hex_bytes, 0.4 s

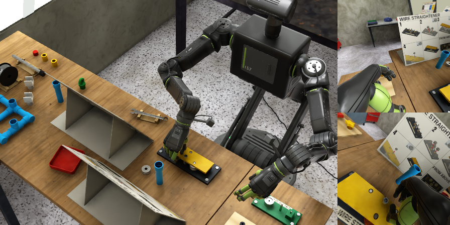R 14 1451 1115, 1 100 0, -54 0 -84, 7, tips 17 31 106, 18 63 107, 6 43 74, -10 40 66, -21 39 60. L 241 1363 916, -41 85 34, 62 -1 78, 71, tips 15 -4 124, 24 -89 125, 6 -90 125, -10 -40 66, -21 -39 60. Base. Camera 1497, -1 73 68, 100 2 0

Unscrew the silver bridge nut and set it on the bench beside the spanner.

80C7FF7FE800800800EF38008008008008008008008008008008008008008008007F47FE7FD800800800439800800800800800800800800800800800800800800800800800800
